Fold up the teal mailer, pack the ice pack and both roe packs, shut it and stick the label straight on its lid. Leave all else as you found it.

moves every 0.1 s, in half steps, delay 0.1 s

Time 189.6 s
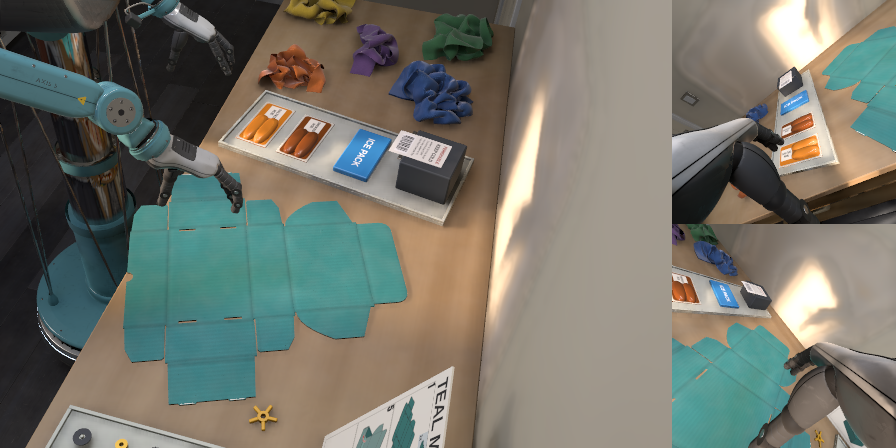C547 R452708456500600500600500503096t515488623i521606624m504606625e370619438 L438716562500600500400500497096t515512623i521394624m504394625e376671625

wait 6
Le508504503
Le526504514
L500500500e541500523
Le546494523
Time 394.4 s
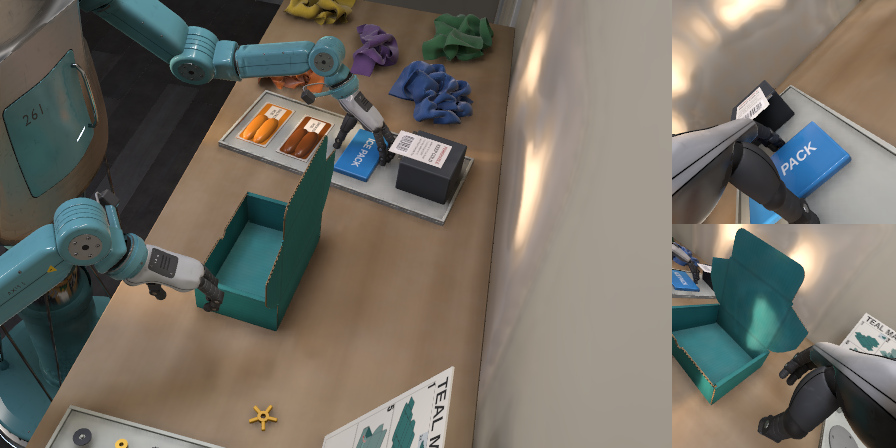C547 R450721417502598521600500491059t515509624i521584626m504584625e364705384 L525752544499600495409501541094t516508624i521402625m504396625e435714570

Lt499494500i500501500m500506500
Lt500494500i500499500m500506500
Lt500495500m500506500
Lt500495500m500506501
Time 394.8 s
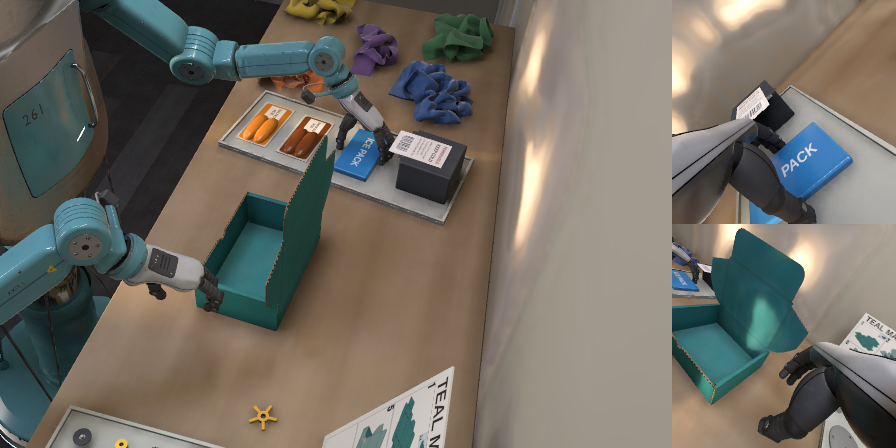C547 R450721417502598521600500491059t515509624i521584626m504584625e364705384 L525752544499600495409501541085t515502624i521403625m505401624e435714570

Lt500495500m500507501
Lt500495500
Lt500495500m500505500
Lt500497500i500503500m500501500
Lt500490500i500508501m500504500
Lt500483500i500512501m500506500
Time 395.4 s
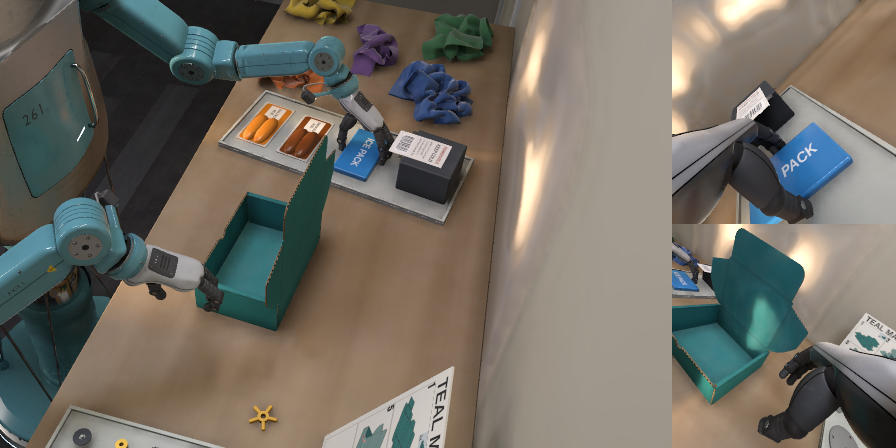C547 R450721417502598521600500491059t515509624i521584626m504584625e364705384 L525752544499600495409501541078t515497624i521404625m505404625e435714570

Lt501481500i500512502m500508501
Lt501480499i499513501m500510500
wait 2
L500490500
L496474502
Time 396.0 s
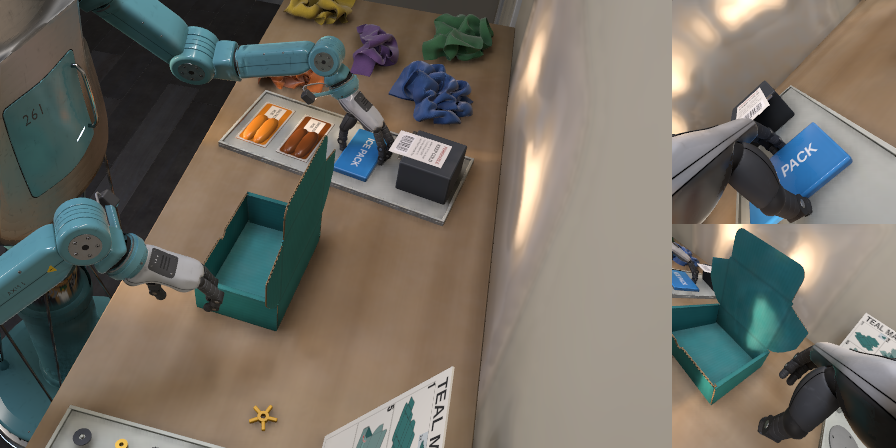C547 R450721417502598521600500491059t515509624i521584626m504584625e364705384 L525751544499600495409501541075t515495624i521406626m504405625e435714570

L485458507
L473450513
L475442514
L482434508
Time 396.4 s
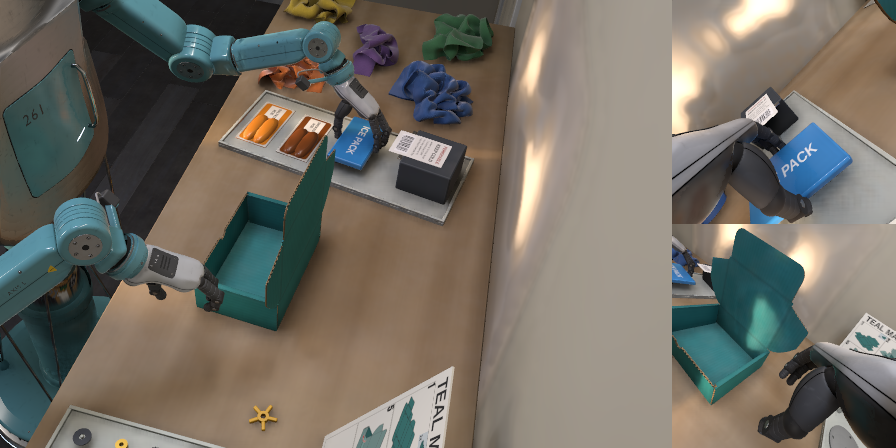C547 R450721417502598521600500491059t515509624i521584626m504584625e364705384 L521743546499600496409501541075t515495624i521406626m504406625e434714572

L493426503499500503500e516486501
L498426501
L500452500
hold
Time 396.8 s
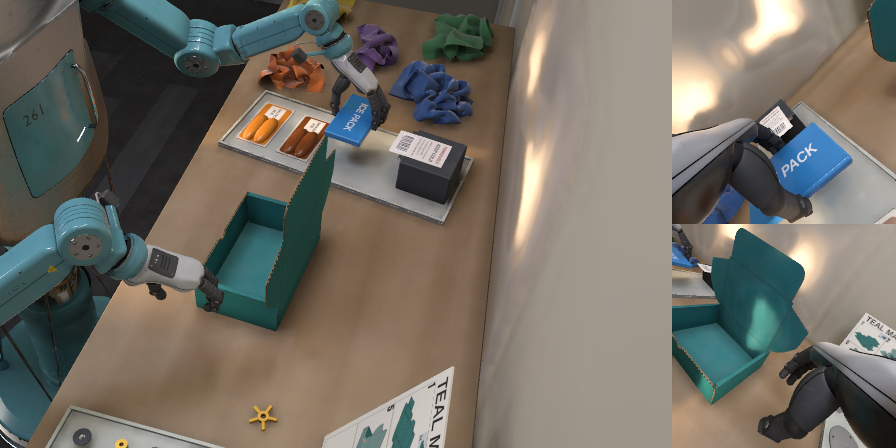C547 R451721417502598521600500491059t515509624i521584626m504584625e364705384 L520728546498600495409500541075t515495624i521406626m504406625e436712573

hold
hold
L466496469
L432494439
L416494424
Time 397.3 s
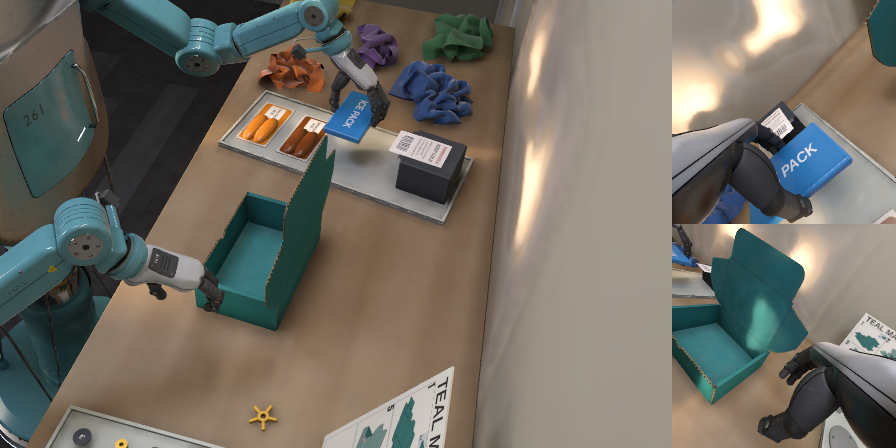C547 R451721417502598521600500491059t515509624i521584626m504584625e364705384 L518727544498600495409500541075t515495624i521406626m504406625e436712573

L417492426
L418492428
L421494424
L430494416
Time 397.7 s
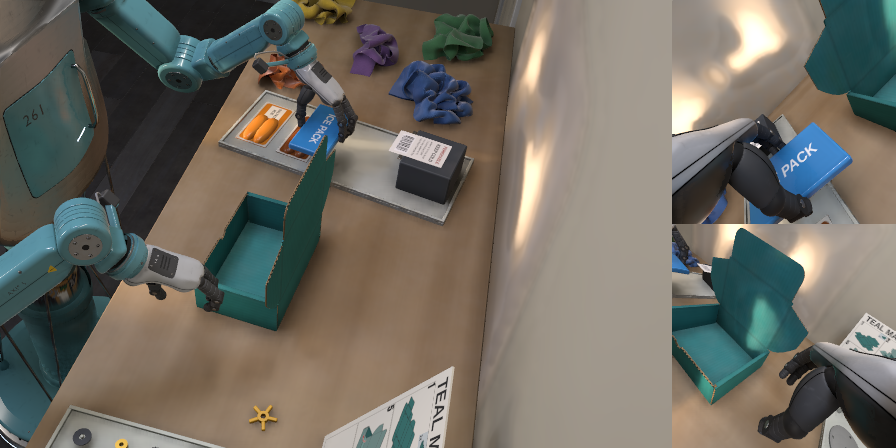C547 R451721417502598521600500491059t515509624i521584626m504584625e364705384 L498726527498600495409500541075t515496624i521406626m504406625e426721567

L442494408500498500500
L455496402500496500500e501502455
L463498396499494503500e516490464
L469498395499494503500e530480470
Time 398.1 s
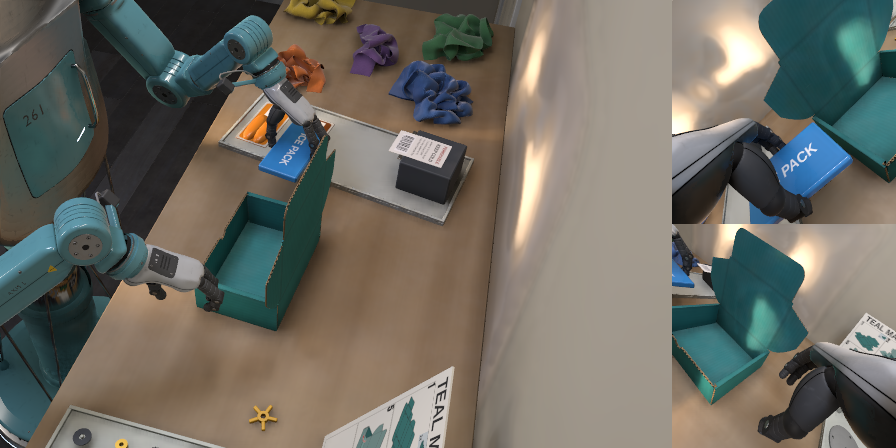C547 R451721417502598521600500491059t515509624i521584626m504584625e364705384 L486725507498600495408500539075t515495624i521406626m504406625e426722558

L471498394500494500500e539472471
L471496394e542468467
L469496395498496501500e542462458
L469498395498494501500t500480499i500512501e541458450
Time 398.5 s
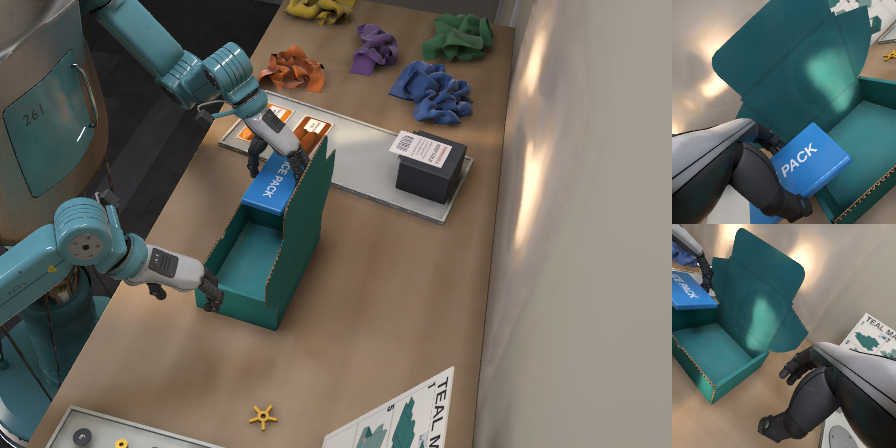C547 R451721417502598521600500491059t515509624i521584626m504584625e364705384 L480725484498600496406500535075t515495624i521406626m504406625e435715550

L470504397498494501500e537456447
L479532413498496501500e519472456
L489562434e494496468
L498582463497498499500e479518488
